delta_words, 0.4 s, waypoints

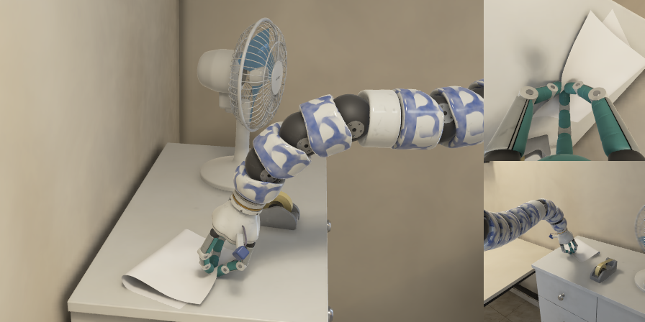R -30 644 1064, -35 92 16, -84 -38 38, 2, tips 0 -11 146, 7 5 145, -7 5 146. Camera 666, 1 38 93, 100 -3 0

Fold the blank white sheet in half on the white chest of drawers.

R up 1 near 1 tipnear 1 tipright 1 open 23t500485501i515509501m485508501
